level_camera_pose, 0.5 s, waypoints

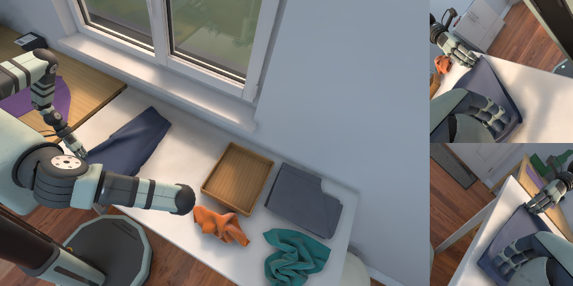R -365 1005 454, -2 100 2, -74 -3 67, 28, tips 13 19 105, 18 60 105, 3 60 105, -11 60 102. L -573 1006 646, 2 100 -1, -76 2 65, 27, tips 12 -19 105, 18 -60 105, 4 -59 105, -10 -60 102. Base. Camera 1028, 5 80 60, 100 -7 0
R409751363498600502426497567028t500500500i500500500m500500500r500500500 L357752412502600499424502565027t500500500i500500500m500500500r500500500 B500500500

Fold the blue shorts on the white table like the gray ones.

R413751360497600502426496567026t500502500i500499500r500498500 L352751416502600499424502565027t501499500i500501500r500501500 B501500500
